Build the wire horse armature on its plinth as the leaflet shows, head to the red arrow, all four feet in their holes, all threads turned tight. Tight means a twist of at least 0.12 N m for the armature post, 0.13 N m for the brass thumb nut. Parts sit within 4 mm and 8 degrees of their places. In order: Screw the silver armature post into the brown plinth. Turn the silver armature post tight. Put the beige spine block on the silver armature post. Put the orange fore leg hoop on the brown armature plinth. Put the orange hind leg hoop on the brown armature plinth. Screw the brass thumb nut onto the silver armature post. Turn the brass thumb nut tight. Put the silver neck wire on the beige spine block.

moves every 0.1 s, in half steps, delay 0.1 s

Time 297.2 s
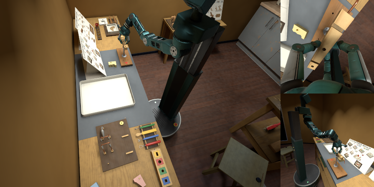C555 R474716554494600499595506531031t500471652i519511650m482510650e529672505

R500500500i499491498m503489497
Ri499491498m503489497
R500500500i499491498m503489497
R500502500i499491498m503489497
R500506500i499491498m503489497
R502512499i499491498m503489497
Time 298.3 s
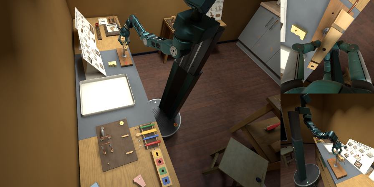C555 R474719554494600499595506531031t500471652i519511650m482510650e529673504

Ri499491498m503489497
Ri499491498m503489497
Ri499491498m503489497
Ri499491498m503489497
R500502500i499491498m503489497
R500506500i499491498m503489497
R500512500i499491498m503489497
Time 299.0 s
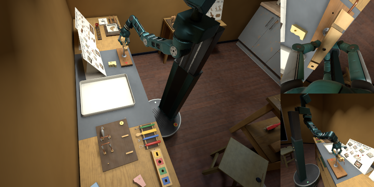C555 R475720554494600499595506531031t500471652i519511650m482510650e530674504

R500518500i499491498m503489497
R500520500i499491498m503489497
R500518500i499491498m503489497
R500512500i499491498m503489497
R500506500i499491498m503489497
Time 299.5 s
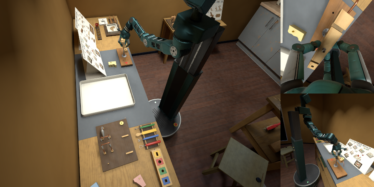C555 R474725554494600499595506531031t500471652i519511650m482510650e530674504

R500502500i499491498m503489497
Ri499491498m503489497
Ri499491498m503489497
Ri499491498m503489497
Rt500514495i498495499m504494498
Rt500505498i500497499m501497499
Rt500499500i501500500m499500500
R500500500t500499500i501501500m499501500
Rt500499500i502501500m498501500
Rt500499500i503502500m497501500
Rt500496500i506504501m494504501
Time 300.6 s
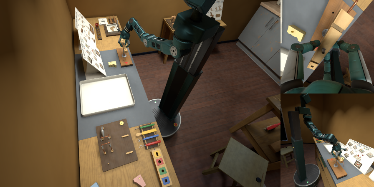C555 R474725554494600499595506531035t500468653i520512650m481511651e530674504

Rt500494499i510506501m489506501
Rt500496500i508504502
Rt500500499m494503501
Rt500502500
hold
hold
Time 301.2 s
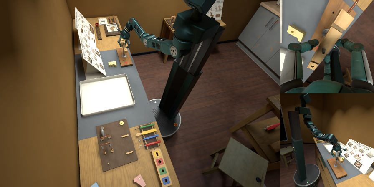C555 R474725554494600499595506531053t500465652i530517652m470517652e530674504

hold
R500486500t500497500i503502500m498501500
R500472497t500492500i508504500m493504500
R501454494t500486500i512507500m488507500
R499444488501500502500t500483500i515509500m485509500
R498450474505498504500
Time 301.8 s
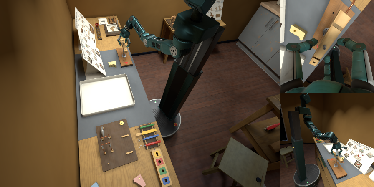C555 R474720553494600499595506531067t500458652i536521653m464521652e530674504

R499466458506496505500
R498480444506494508500t500498500
R500488433507494510500
R498494421508492511500
R497494412508490511500
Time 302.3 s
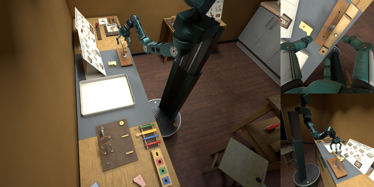C555 R474711543488599505593510534092t500446652i547527653m453527652e531687497

R497496402510488513500
R495498396508486514500
R496498391508486514500
R497498390506484515500
R496500391506482515500
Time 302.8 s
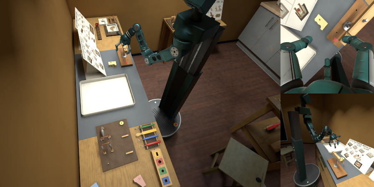C555 R472709514473595513587518546092t500446652i547527653m453527652e534704480

R494502389504480515500
R494502389504480515500
R496502391504478515500
R497502392501478514500
R496502391500476513500
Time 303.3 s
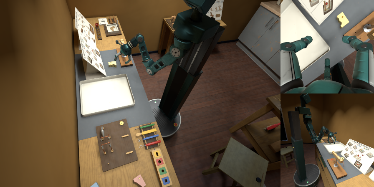C555 R471709484457590512573527562092t500446652i547527653m453527652e539715463

R494502392498474511500
R494504392497474510500
R496504391497474510500
R496502391496472508500
R495502394496472508500
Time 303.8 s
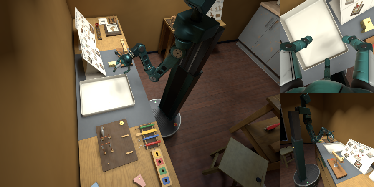C555 R469710453446584500553534577092t500446652i547527653m453527652e545721450

R495504394495474506500
R494504392494474505500
R494504392494472502500
R495504394494472502500
R494502395494474502500
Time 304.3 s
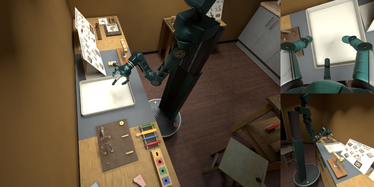C555 R468711423445581482530539587092t500446652i547527653m453527652e546722442

R492504393494476499500
R494504392495476496500
R494504392496476495500
R491502392496478495500
R491502392498480494500
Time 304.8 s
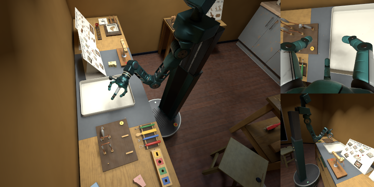C555 R466712392452581467510542590092t500446652i547527653m453527652e541720433

R494504392500480493500
R493504390500480493500
R491504392500482493500
R491504392501484492500
R493504390503486490500
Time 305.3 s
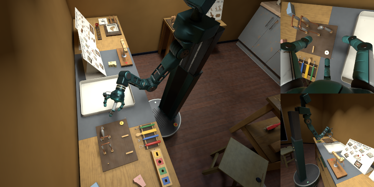C555 R465713362465584459496542591092t500446652i547527653m453527652e531714421

R491502392503486490500
R491502392503486490500
R491502394503488490500
R492502399504490489500
R492502406506492491500
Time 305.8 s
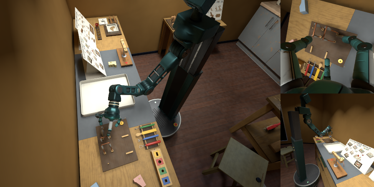C555 R464714331479589459488540591092t500446652i547527653m453527652e522701404

R492502413504494492500
R494502425502494493500
R493500438504496495500
R492500456502498496500
R494500475502498499500
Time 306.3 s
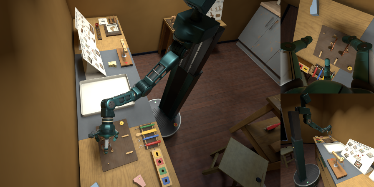C555 R463716308489592462485536592092t500446652i547527653m453527652e515683389

R497500490
hold
hold
hold
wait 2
R498510501497500500500
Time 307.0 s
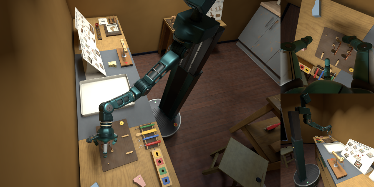C555 R462716305490592463484536592092t500446652i547527653m453527652e514678386

R498524501t500503500i498499500m503498500
R497540502t500505500i496498500m505497500
R500548503t500505500
R500548503t500505500i496498500m504498500
R500540500t500502500m503498500
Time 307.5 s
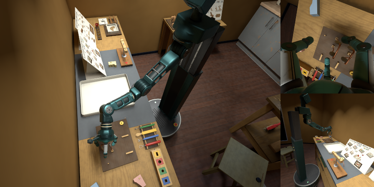C555 R462723305491592462484537592084t500450652i544526653m457525652e514679387

R500524500t500506499i492495499m508496499
R500512500t500501500i498499500m502499500
R500506500m499501500
hold
hold
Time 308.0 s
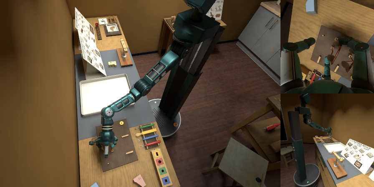C555 R462730305491592462484537592075t500454652i540523652m461522652e514679387

Rt500503500i497499500m502499500
Rt500505500i496497500m504498500
hold
Rt500505500i496497500m504498500
Rt500505500i499500500m500500501
Rt500501500
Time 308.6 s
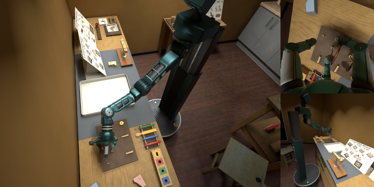C555 R462730305490592462484537592069t500458652i537522653m462522652e514679387

Rt500502499i495497499m505497499
Rt500505499i490494498m511494498
Rt500510498i485491496m515491496
Rt500508498
Rm514492496
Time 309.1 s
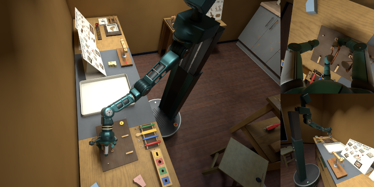C555 R462730305491592462484537592060t500467651i536521652m464521652e514679387

hold
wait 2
R500490500
R498480501
R500468503
R500460503
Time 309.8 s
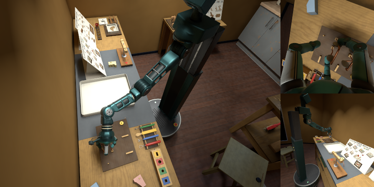C555 R461728305490592462484537592059t500470650i535520652m464521652e514679387

R500466503
R500476503
R501488502
R500496500
hold
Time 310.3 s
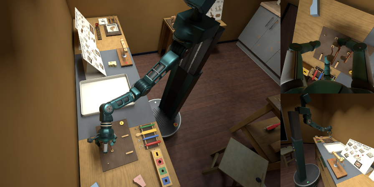C555 R461720306490592462484537592059t500470650i535520652m464521652e514680388

hold
hold
R500494500
R500482500e500484500
R500464500e500468500
R500452500e500460500
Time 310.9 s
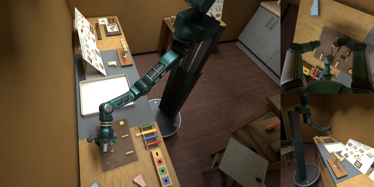C555 R461718306490592462484537592059t500470650i535520652m464521652e514678387

R501456502e500462500
R501460502e501464502
R500464500e501464502
R500474500e501466502
R500486500e501476502
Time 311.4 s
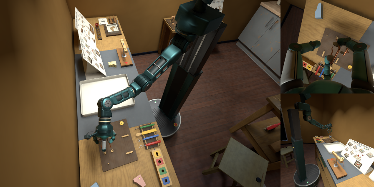C555 R461706306490592462484537592059t500470650i535520652m464521652e514668387

Re501490502
hold
hold
R500498507500502500500
R503496520
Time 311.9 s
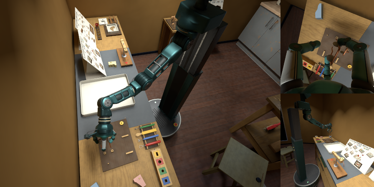C555 R461705306490592462484537592059t500470650i535520652m464521652e514665388

R506496538498504501500
R507494552500506503500
R509494568500508503500
R510494580500508503500
R511494592500510503500
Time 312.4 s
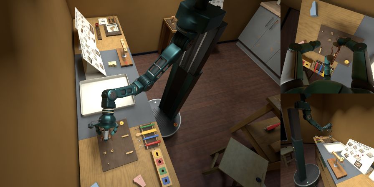C555 R463704320486591461489537592059t500470650i535520652m464521652e518677395

R513492600501512504500
R515492606502512503500
R514492609501514502500
R514494609501516502500t500493503i506504503m494503503
R513494608502516503500
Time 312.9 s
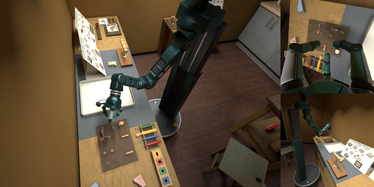C555 R467702348478590463499538593039t500470650i523513649m477514649e526693411

R513492608504516502500
R513492608503518500500
R513494608503520500500
R513494608504520502500
R513494608506522501500
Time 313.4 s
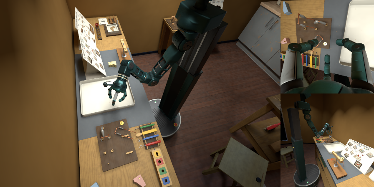C555 R470700378470590469514537592057t500463653i532518653m468518653e534701425

R513494610504524499500
R512494609504524499500
R513494608506526498500
R513492608505528496500
R512494609505528496500
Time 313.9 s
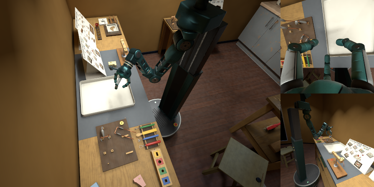C555 R474698409464591480535534587057t500463653i532518653m468518653e540705436

R512494609505530496500
R510494607505532496500
R512494609505532494500
R512494609505532494500
R510494610504534495500
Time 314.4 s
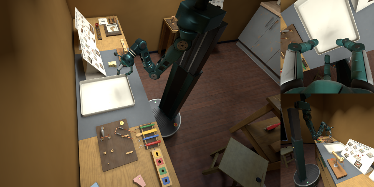C555 R478696439463593493560529575057t500463653i532518653m468518653e541705445

R510496610502534493500
R512496609504532492500
R512496609503532490500
R512496609501532492500
R512496609501532492500
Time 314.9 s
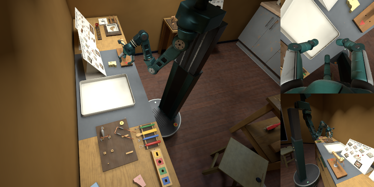C555 R482695469469595505582523553057t500463653i532518653m468518653e540703457

R512498609501530492500
R512500609500528490500
R512502609500526490500
R512504606500526490500
R511508602498524491500
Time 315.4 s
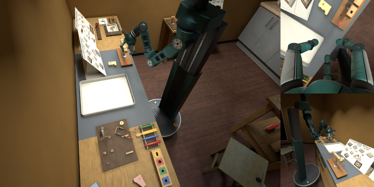C555 R485695499480597511595516529057t500463653i532518653m468518653e539697470

R510512593500520493500
R508514567501514494500
R504514539500508497500
R502508519
hold
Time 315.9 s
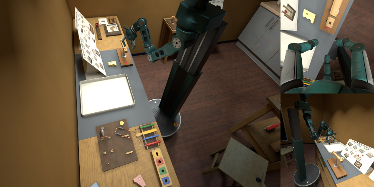C555 R488699519488599511598511514057t500463653i532518653m468518653e539693479

R499500498500500500500
hold
hold
R500510500e500510500
R502526499e500528500
R502540499e502542499
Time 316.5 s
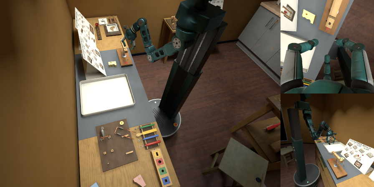C555 R488699519488599511598511515057t500463653i532518653m468518653e539693479

R500548500e502546496
R500548500e502544496
R500542500e500542497
R500530500e495536504
Re495520504
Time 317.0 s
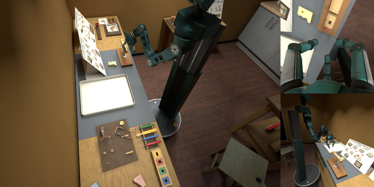C555 R488711519488599511598511514057t500463653i532518653m468518653e540705479

hold
hold
hold
hold
hold
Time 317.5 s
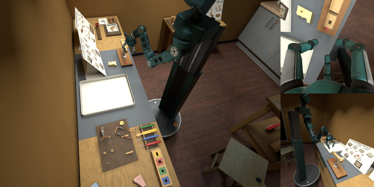C555 R488713519487599511598511515057t500463653i532518653m468518653e539707479

B500500508
B500500521
R499500498 B500500536
B500500549
R498500497 B500500559
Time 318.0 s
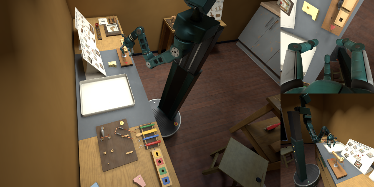C555 R483713511487599510597511522057t500463653i532518653m468518653e537707477

B500500567
B500500571
R502500499 B500500572
B500500569
B500500564
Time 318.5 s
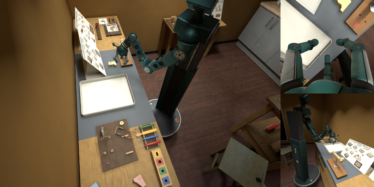C555 R470713481484599507588511547057t500463653i532518653m468518653e532707463

B500500555
B500500544
B500500530
R500500503 B500500516
R501500504 B498500506
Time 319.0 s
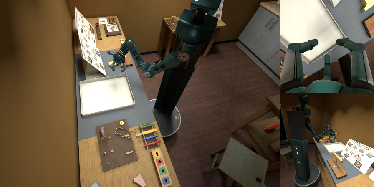C555 R466713460484599504579511561057t500463653i532518653m468518653e531708452

B494500505
B487500511
B479500518
B471499524
R502498503 B465499530
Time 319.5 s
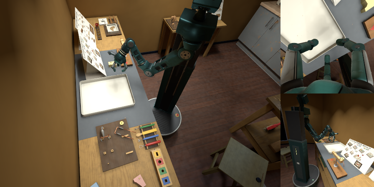C555 R469714461484599503576511564057t500463653i532518653m468518653e533707455

B459499534
R500500500 B453498539
B448498545
B444498548
B439497551
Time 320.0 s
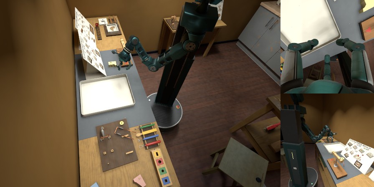C555 R477713467483599501565511575057t500463653i532518653m468518653e541707469

B436497555
B433496557
B431496558
B430496558
B429496559
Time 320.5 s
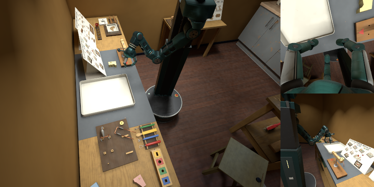C555 R487713478483599497548511587057t500463653i532518653m468518653e549708493

B430496560
B431496559
B433496557
B435496554
B438497551
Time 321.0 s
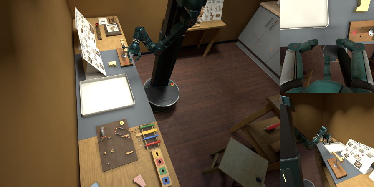C555 R495713491484599493526511596057t500463653i532518653m468518653e552708520

B442497547
B447497545
B451497541
B457498535
B463498529
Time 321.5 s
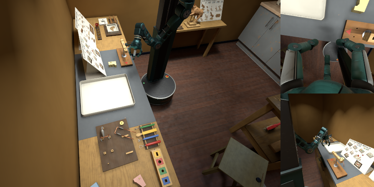C555 R499713502486599490509511599057t500463653i532518653m468518653e550708541

B470499524
B476499519
R500500497 B484499513
B491499508
hold
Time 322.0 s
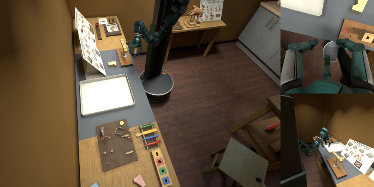C555 R500713508487599489501511599057t500463653i532518653m468518653e547707552

hold
hold
R500500500
hold
hold
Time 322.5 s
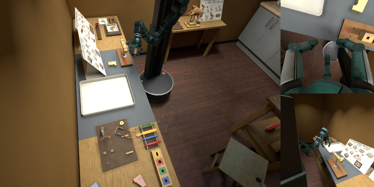C555 R500713508487599489501511599057t500463653i532518653m468518653e546707553

hold
R500500500
hold
hold
R490504503497498500500 B500500500
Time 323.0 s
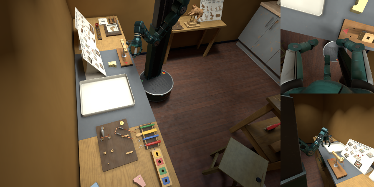C555 R500713507487599489501511599057t500463653i532518653m468518653e546707553

R477508502493494500500
R459514508487490500500
R445520516483488500500
R440522527480488503500
R445518534480490503500
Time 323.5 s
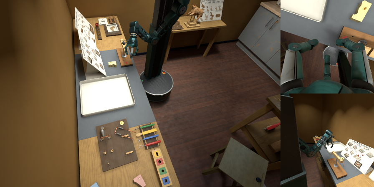C555 R490717510488597478493521597057t500463653i532518653m468518653e543707557

R463510530485492504500
R478504521492496503500
R493502510496498501500
hold
R500500500
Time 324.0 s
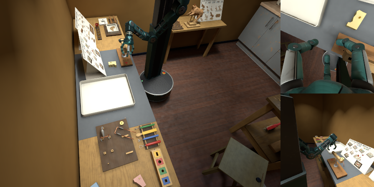C555 R483719515488594467487531594057t500463653i532518653m468518653e541707564

hold
R500500500
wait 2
Rt500495500i505503500m495503500
Rt500489500i509505500m491505500
Rt500487500i511506500m489506500
R500500500t500491500
hold
